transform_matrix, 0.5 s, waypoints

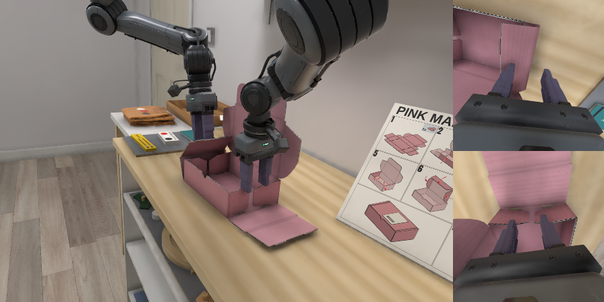R 310 -98 71, 7 7 -99, -98 -16 -8, 43. L 284 145 111, 2 -24 -97, -9 97 -24, 50. Base. Camera -93 -693 402, 45 83 -34, 89 -46 6
right matrix: 0.160 -0.984 0.072 0.310 -0.985 -0.155 0.070 -0.098 -0.058 -0.082 -0.995 0.071; gripper: 0.043
left matrix: -0.995 -0.094 0.019 0.284 -0.096 0.967 -0.235 0.145 0.003 -0.236 -0.972 0.111; gripper: 0.050
base: 0.000 0.000 0.000

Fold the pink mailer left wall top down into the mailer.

right matrix: 0.161 -0.985 0.057 0.305 -0.986 -0.158 0.056 -0.103 -0.047 -0.065 -0.997 0.058; gripper: 0.046
left matrix: -0.995 -0.094 0.014 0.287 -0.095 0.983 -0.154 0.109 0.001 -0.154 -0.988 0.077
